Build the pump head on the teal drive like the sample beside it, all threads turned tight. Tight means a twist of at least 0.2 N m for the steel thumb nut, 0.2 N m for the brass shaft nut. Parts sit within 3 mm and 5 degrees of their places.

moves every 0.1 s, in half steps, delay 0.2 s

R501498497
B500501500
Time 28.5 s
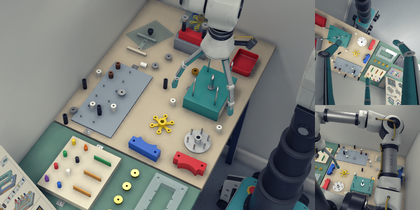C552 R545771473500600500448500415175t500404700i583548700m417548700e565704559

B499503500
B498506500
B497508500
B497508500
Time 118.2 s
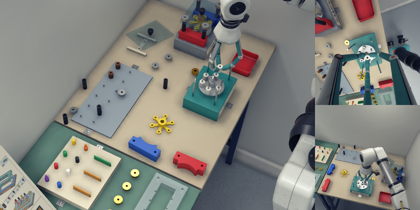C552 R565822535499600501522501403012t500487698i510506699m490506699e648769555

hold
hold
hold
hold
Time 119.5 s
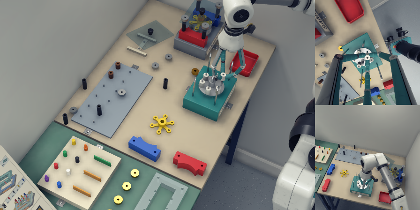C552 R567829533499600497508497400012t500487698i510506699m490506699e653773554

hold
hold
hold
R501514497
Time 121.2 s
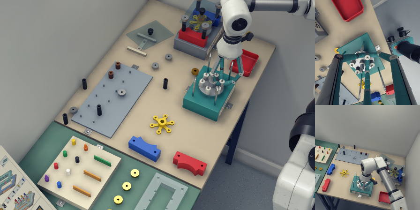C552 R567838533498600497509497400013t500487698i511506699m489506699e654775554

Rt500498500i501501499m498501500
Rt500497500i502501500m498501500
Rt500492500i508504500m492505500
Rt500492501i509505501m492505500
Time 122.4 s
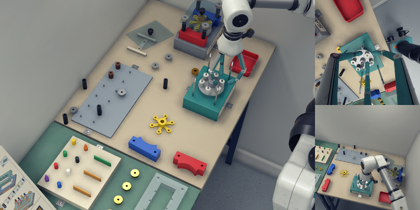C552 R567832533498600497508497400037t500475699i521512700m478512700e654774554

R392414429502518499500e370428506
R372438417501522497500e351424498
R362454411502524499500
R360466407502526499500
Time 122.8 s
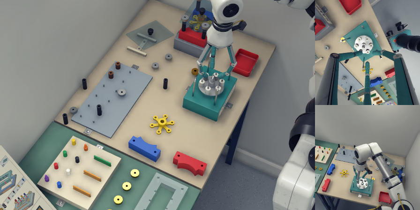C552 R554817526499600497499497400037t500475699i521512700m478512700e639767556

R361486409502526499500
R363512410502526499500
R384554423503524501500
R416600445503524501500e414522478
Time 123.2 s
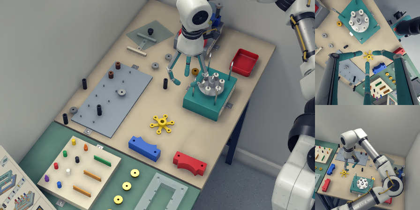C552 R531813512500600499485499401037t500475699i521512700m478512700e612756553

R453630466501522502500
R480638484501518502500
R494624494501514502500
R501598497
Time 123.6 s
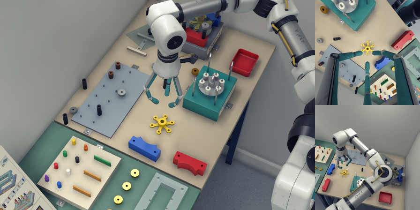C552 R517828503501600500472500404037t500475699i521513700m478512700e594757548

R503564496501506502500
hold
R501512497
hold
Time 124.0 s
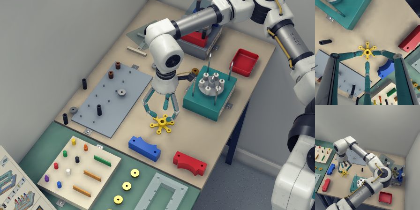C552 R517844503500600500467500406037t500475699i521513700m478512700e592765549

hold
hold
R501518497
R501538497
R501552497
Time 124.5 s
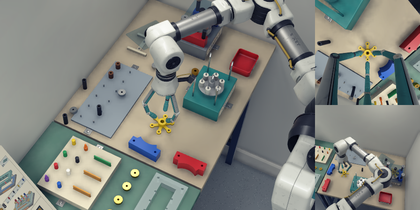C552 R517845503500600500467500406037t500475699i521513700m478512700e592766549

R501552497
R501538497
hold
hold
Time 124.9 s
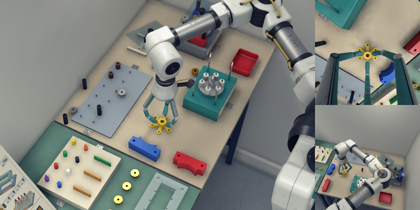C552 R517852503500600500467500406037t500475699i521513700m478512700e591769550

hold
hold
Rt500503500i497498500m503499500
Rt500505500i495497500m504498500
Rt500505500m504498500
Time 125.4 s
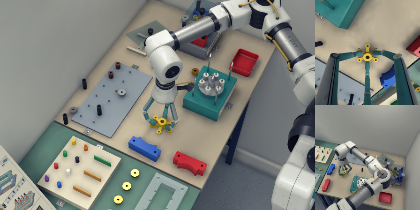C552 R517855503500600500467500406037t500475699i521512700m478512700e591771550

Rt500502499i498499499
Rt500507498i492495497m509495497
Rt500502500i497498499m503498499
Rt500507499i491495498m508495498
Rt500512497i484491495m514491495
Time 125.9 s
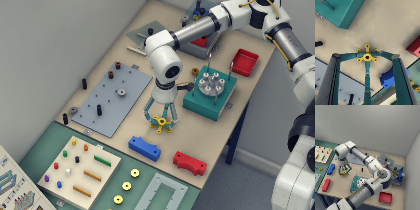C552 R517855503500600500467500406024t500481699i516509699m484509699e591771550

R501494497t500514495i482490493m518490493
R501480497t500511496i486491494m514492494
R501460497t500507497i490493496m510495496
R500430496t500506498i492494497m509495497
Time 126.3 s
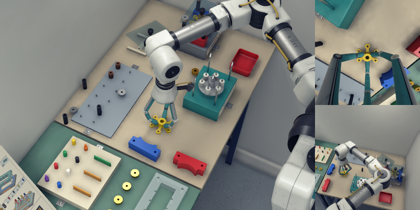C552 R517855503500600500467500406021t500483699i514509699m485508699e591771550

R500402496500502500500t500508498i489493496m511494496e510456497
R501374497500504500500t500512496i484491493m516491494e510440493
R504356500t500513496i483490493
R518350508500506500500m517491494
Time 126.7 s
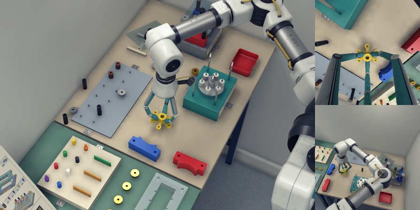C552 R517846503500600500466500406021t500482698i514508699m485509699e592767550

R537358523500506500500
R567384546500508500500
R594414566500508500500
R615448579499508498500
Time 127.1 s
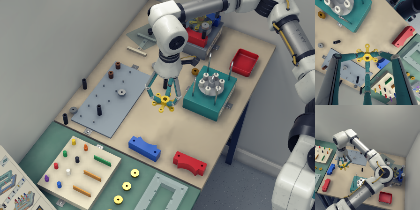C552 R518826504500600500464500407021t500483698i514508699m485509699e596756549

R623472586499506498500
R627488589501506497500
R626500587502506499500
R610516575502506499500m516489493
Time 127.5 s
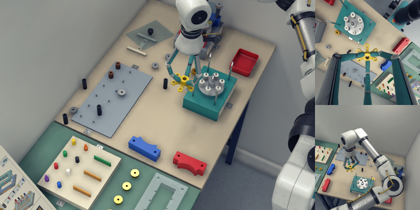C552 R535812517499600500460499409021t500483698i514508699m485509699e615756554

R591534560
R560544540e579534499
R534546521501502497500e549524499
R515530508
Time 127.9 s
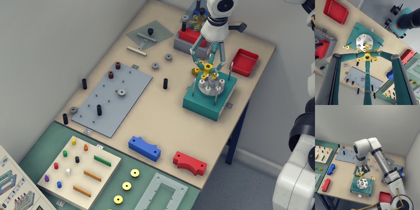C552 R554814530499600500457499410021t500483698i514508699m485509699e637763556

R504514500
hold
hold
hold
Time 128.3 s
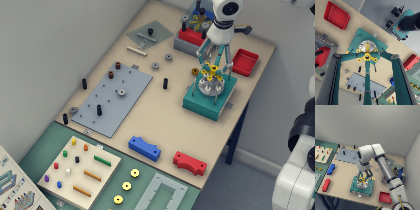C552 R559820533500600500456500410021t500483698i514508699m485509699e642766555

R501504497
R503508496498498501500
R503518496
R503526496
R500530496
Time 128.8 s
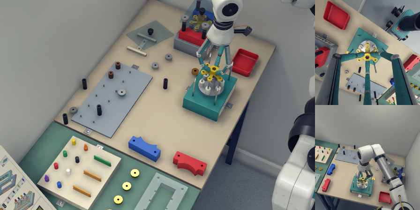C552 R559821533500600500456500410021t500483698i514508699m485509699e642766555

R500530496i482491493m516489494
R501526497
R501520497
R501512497
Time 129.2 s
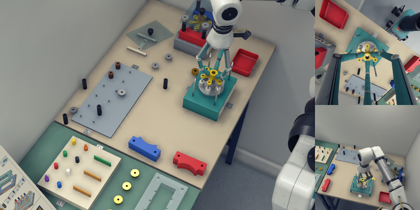C552 R559826533500600499457499410021t500483698i514508698m485509699e643768556

hold
hold
hold
R501498497
